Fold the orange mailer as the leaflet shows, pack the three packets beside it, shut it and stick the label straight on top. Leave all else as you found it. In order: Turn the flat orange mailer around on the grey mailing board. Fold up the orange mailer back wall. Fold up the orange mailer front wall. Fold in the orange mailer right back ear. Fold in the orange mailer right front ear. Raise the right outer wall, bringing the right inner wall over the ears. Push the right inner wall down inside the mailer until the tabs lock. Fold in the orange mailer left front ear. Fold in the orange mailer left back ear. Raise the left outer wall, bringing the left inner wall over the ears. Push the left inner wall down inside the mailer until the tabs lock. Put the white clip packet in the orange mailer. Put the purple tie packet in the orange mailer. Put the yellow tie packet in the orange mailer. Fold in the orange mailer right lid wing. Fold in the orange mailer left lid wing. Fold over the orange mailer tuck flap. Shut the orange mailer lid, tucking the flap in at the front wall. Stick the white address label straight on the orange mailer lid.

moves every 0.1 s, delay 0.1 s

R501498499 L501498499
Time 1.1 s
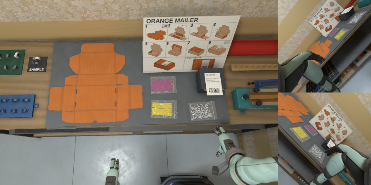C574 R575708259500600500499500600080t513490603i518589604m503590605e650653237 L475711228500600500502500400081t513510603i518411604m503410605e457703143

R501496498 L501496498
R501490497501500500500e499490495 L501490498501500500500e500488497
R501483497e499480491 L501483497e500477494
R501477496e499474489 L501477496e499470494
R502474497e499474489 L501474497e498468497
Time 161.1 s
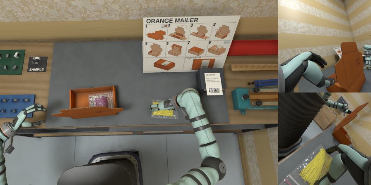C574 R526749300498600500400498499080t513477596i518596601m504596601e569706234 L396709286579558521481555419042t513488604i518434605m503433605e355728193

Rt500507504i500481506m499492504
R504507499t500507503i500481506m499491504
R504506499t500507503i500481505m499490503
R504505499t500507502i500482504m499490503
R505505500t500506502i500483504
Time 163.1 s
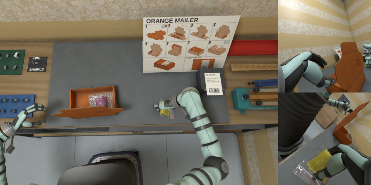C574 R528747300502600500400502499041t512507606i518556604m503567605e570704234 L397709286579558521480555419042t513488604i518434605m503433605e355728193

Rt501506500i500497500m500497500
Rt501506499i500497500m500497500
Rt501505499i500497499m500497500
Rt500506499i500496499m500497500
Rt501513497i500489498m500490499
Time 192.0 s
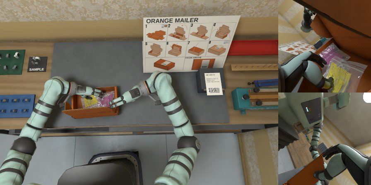C574 R476705297430570487441432457048t513509605i518569606m503570605e548712254 L442746315534593490406533487043t512487601i518431605m503431605e378715253

R503492482517493509500
R501496490508497504500 Lt499506501
hold
Lt500506501
R499499500 Lt500506502
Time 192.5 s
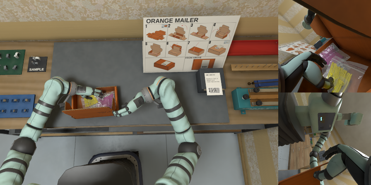C574 R478702291422563497454440435048t513509605i518569606m503570605e549715249 L442746315534593490406533487043t512486601i518431605m503431605e378715253

Lt501506502
hold
hold
hold
Lt501507501
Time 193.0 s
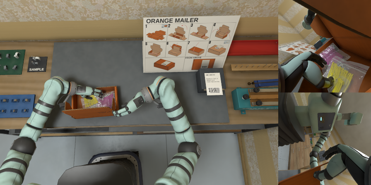C574 R477702291422563497454439435048t513509605i518569606m503570605e549715250 L442746315534593490406533488042t513486602i518431605m503431605e378715253

Lt501508502
hold
Lt500509502
Lt500510502
Lt500511501
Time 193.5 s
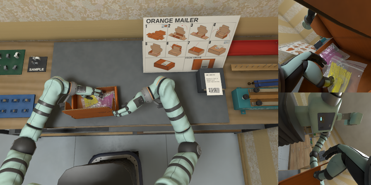C574 R478702291422563497454439435048t513509605i518569606m503570605e549715250 L442745315534593490406533488041t513485603i518431605m503431605e378715253

Lt500512501
Lt500513501
Lt500514501
Lt500515501
Lt500515501
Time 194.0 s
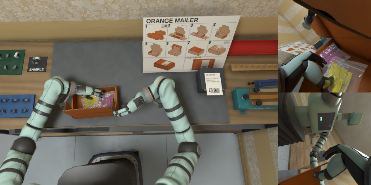C574 R478702291422563497454439435048t513509605i518569606m503570605e549715250 L442745315534593490406533488042t513486603i518431605m503431605e378715253

Lt500516501
hold
Lt500516500
Lt500517499
Lt500518499
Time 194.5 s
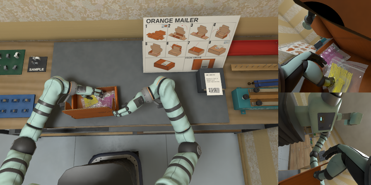C574 R478702291422563497454439435048t513509605i518569606m503570605e549715250 L443745315534593490406533488044t513487604i518431605m503431605e378714253

hold
hold
hold
hold
hold
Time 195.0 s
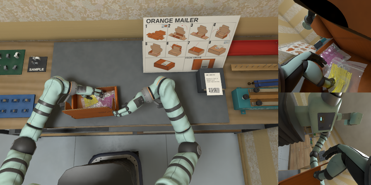C574 R478702291422563497454439435048t513509605i518569606m503570605e549715250 L443745315534594490406533488046t513489604i518431605m503431605e378714253

hold
Lt501516499
Lt501515499
hold
hold
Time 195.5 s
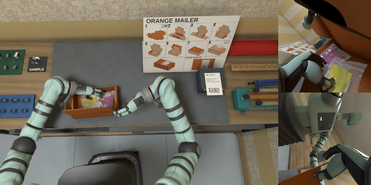C574 R478702291422563497454439435048t513509605i518569606m503570605e549715250 L443745315534594490406533488046t513489604i518431605m503431605e378714253

Lt500514499
Lt500513499
hold
Lt500512499
Lt500510499
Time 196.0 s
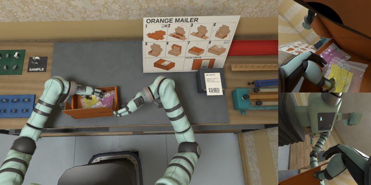C574 R478702291422563497454439435048t513509605i518569606m503570605e549715250 L443745315534594490406533488046t514490602i518431605m503431605e378715253

Lt501509500
hold
hold
hold
R486499498t500497500i500502500m500502500 L500506498t500509500
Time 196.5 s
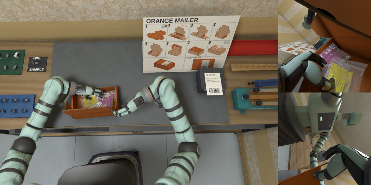C574 R478702291422563497454439435048t513509605i518569606m503570605e549715250 L442745315534594490406533488046t514490601i518431605m503431605e378715253

R473499497500500501500t500494500i500506500m500506500 L500508498t500508500
R469498498498500502500
R472497499495501502500
R477497500490502503500
R482497500486504505500
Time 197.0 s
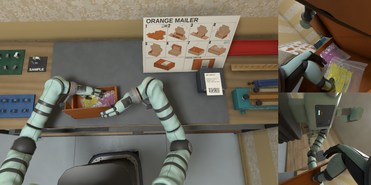C574 R465702290421561494455435440061t513502605i518575606m503576605e541718252 L442746315534594490406532488047t514490600i518431605m503431605e378715253

R488497501484506505500 Lt499507501
R494497502483507504500 Lt499506502
R498497503482508504500 Lt498506502
R499497504482509504500t501505500i500499500m500499500
R499498504483509503500 Lt497506501
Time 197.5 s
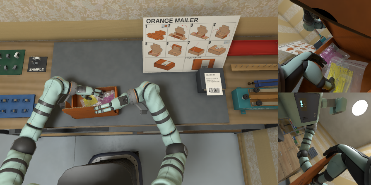C574 R460700291415551486455417468063t511500604i518575606m504575605e537722248 L442746315534594490406532487046t515489601i518431605m503431605e378715253

R500499505483509502500e496509486
R500501505482510502500t504505501i500499500 Lt497506501
R500502505482511502500 Lt497505502
R500505506482511502500
R500508506483511501500 Lt496505502
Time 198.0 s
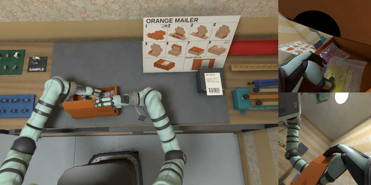C574 R460701294412545487455411503060t503502603i518574606m506577606e536727241 L442746315534594490406532487044t515488601i518431605m503431605e378714253

R500512505484511499500 Lt496505502
R500516504486509497500 Lt496505501
R500517503490507495500 Lt497505501
R501516502493504494500m497492500 Lt497505502
R501511501496502496500
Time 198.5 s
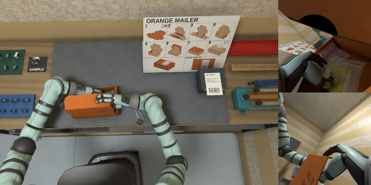C574 R460707297412547489452417528057t507508604i518574605m506582605e538728235 L442746315534594490406532487042t514486600i518431605m503431605e378714253

Rt505496500
Rm499494500 Lt497505502
Rt505495500m499494500 Lt497506502
Ri500499500
Lt497507502
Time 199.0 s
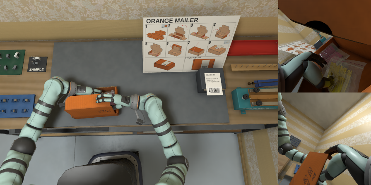C574 R460708297413548489451418530057t508509604i518576605m505580605e539728235 L442746315534594490406532487042t514485602i518431605m503431605e378714253

Lt497508502
hold
Lt497509502
Lt497510502
hold
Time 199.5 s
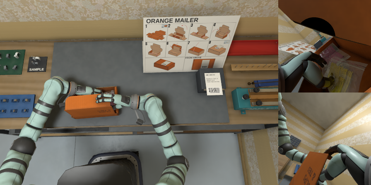C574 R460708297413548489451418530057t508509604i518576605m505580605e539728235 L442745315534594490406532487042t513486603i518431605m503431605e378714253

Lt497511502
hold
Lt497513501
Lt497514501
Lt498515500
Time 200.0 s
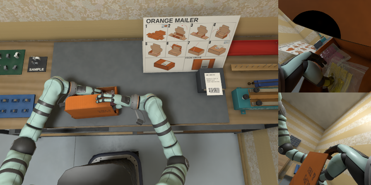C574 R460708297413548489451418530057t508509604i519576605m505580605e539728235 L442745315534594490406532487041t512485604i518431605m503431605e378714253

Lt498516500
Lt498517500
Lt498517500
Lt499518500
hold
hold
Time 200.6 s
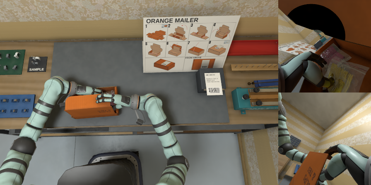C574 R460708297413548489451418530057t508509604i519576605m505580605e539728235 L442745315534594490406532488044t512487604i518431605m503431605e378714253

Lt500517500
hold
hold
Lt501516500
hold
Lt502516500
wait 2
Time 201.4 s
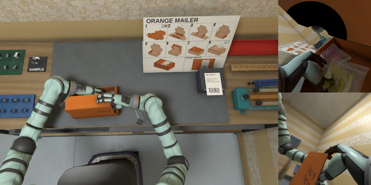C574 R460708297413548489451418530057t509509604i519576605m505580605e539728235 L442745316534594490406532488045t512488604i518431605m503431605e378714253

hold
hold
hold
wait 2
Lt503516499
hold
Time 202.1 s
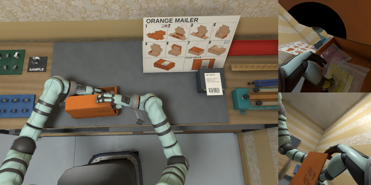C574 R460708297413548489451418530057t509509604i519576605m505580605e539728235 L442745316534594490406532488045t511488604i518431605m503431605e378714253

hold
Lt504514500
Lt504513500
Lt504512500
Lt505511500
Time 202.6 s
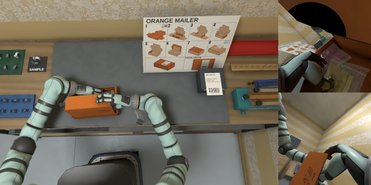C574 R460708297413548489451418530057t509508604i519576605m505580605e539728235 L442745316534594490406532488045t511489602i518431605m503431605e378714253

R501502500498501499500 Lt505515500i500494500m500494500
R503503505495499497500 Lt505518500i500492500m500492500
R506504510493497495500
R513502509496495489500 Lt505518500
R517498505499494484500 L499506497
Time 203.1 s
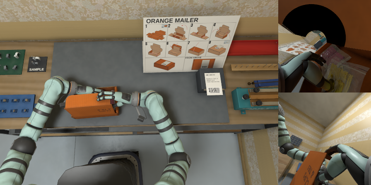C574 R462709300416552482445423533060t510506604i519577605m505580605e540726239 L443745316534594490406533488055t511491602i518423605m503423605e378714253

R514494500493498482500t502499500i499496500 L497496498t504516500
R509493497487503482500t501501500 L495484500500499498500t504515499
R504493495483508485500t500499500i499498500m499495500 L491472504
R501494494482511488500m499494500 L485466507t500502500
R500495493482514491500m499493500 L478468507t498495502
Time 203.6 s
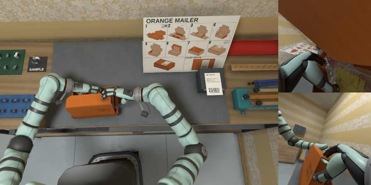C574 R467707300434569472428450548061t513504605i518575605m504580605e555712247 L440737317535593490407534487070t515505601i518423605m503423605e375713254

R499496494482516495500m499492500 L469474506t498493503
R498498493484518500500 L457481503t498495502
R497500492487520504500m499492499e508505482 L448488497t499498501
R496502492491521508500m499492499 L445496484502500498500
R496502493494520509500 L448503470505500497500e468515464
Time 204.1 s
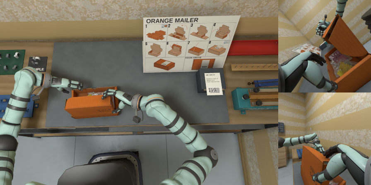C574 R466705297425562476449469580059t513504605i517575605m504576605e563707243 L418727318536593491407535487064t513499604i518423605m503423605e363706254

R498501495497512506500 L457508459510500498500
L469511451515501501500
Rm499496500 L487514444521501506500
L502514445523500509500
L505507466514500506500
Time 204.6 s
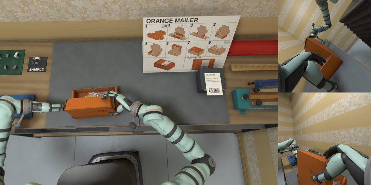C574 R464705296418555485463469588058t513503605i517575605m504574605e562713236 L401732294532593518406533497064t513499604i518423605m503423605e348718225

Rm499497500 L502502488504500502500
Le504503499
Rm498498501
hold
hold
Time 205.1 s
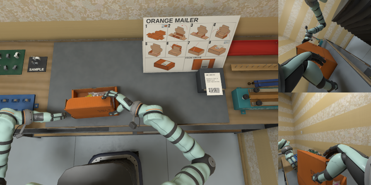C574 R465705296418555485463469588059t513503605i517575605m503575605e562713236 L402734289529592526405530500064t513499604i518423605m503423605e349722214

hold
R499501499501502500500t500502500i500496500m500498500 L514508480511499505500
R499501500502503500500t500508500i500491500m501499499 L528517464520497509500
R499501499502504500500t500512500i500487500 L538515468518497508500e542527454
R499501499502504501500t500511500i500495500m501500500 L545510482512498506500e545522475
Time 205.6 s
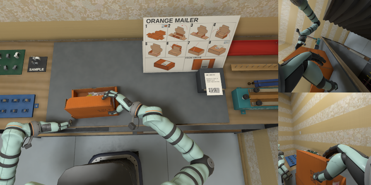C574 R464706296417555489466467588052t513508605i517569605m504576605e561714235 L409738280520588543402522502064t513499604i518423605m503423605e355728202

R499502501502504501500t500504500i500495500 L550507496506499503500e543516497
R498502502503504500500t500503500i501500500m499500500 L553505506e540512512
R498502502503504500500t500500499i500498500m499499500 L554503509e531508520
R498502500502504500500t500505499i500496500m499497500 L553502508e517502527
R497501499503503500500 L548502508e507499530
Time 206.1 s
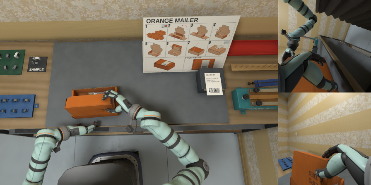C574 R463706298416554499474461588042t513516604i518565605m504576605e557719231 L438742281516585550402518502064t513499604i518423605m503423605e377737201

R497501500503503500500 L539502509e504497530
R498502500 L526501510e504497524
R499501499500501500500 L514500510e500496519
L509500509e497495517
R498501500498500499500 L508500508e498496515
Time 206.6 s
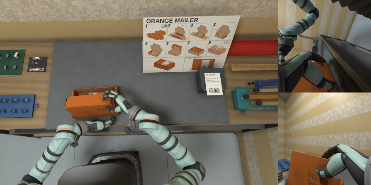C574 R463707298415553504478458588036t513520604i518563605m504574605e554722229 L455743286516585550402518502064t513499604i518423605m503423605e380735215

R498503506493500499500 L504500505
R498504512487500499500 L501499501
R498505514483500498500
R498506515483500498500 L499499499501501500500
R498508515483500498500 L499499499
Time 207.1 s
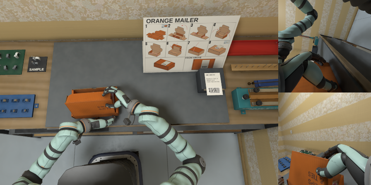C574 R463708303416554493478476595036t513520604i518563605m504574605e554720235 L457743288516585550402518502064t513499604i518423605m503423605e380734219

R498509514483500498500
R498509513483500498500
R498510512483500498500
R498511512483499498500
R498510510484499497500
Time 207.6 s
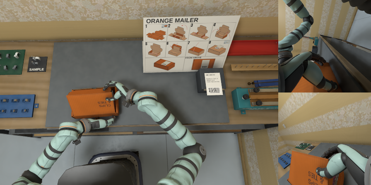C574 R462713311417551476477507597036t513520604i518563605m503574605e553713247 L457743288517585551402518503064t513499604i518423605m503423605e380734219

R499506506490500498500
hold
hold
hold
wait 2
L498498500
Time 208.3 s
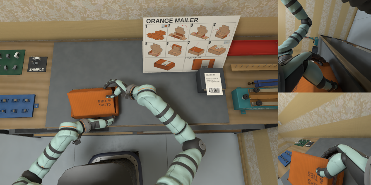C574 R462715313418549470477519595036t513519604i518563605m503574605e552710252 L457743288517585551402518503064t513499604i518423605m503423605e380734219

hold
Lt499500500
L499499499
Lt498500500
R500501499499500499500
R499506502493500499500 L499499499
R498511506487500499500 L499499498t498501500
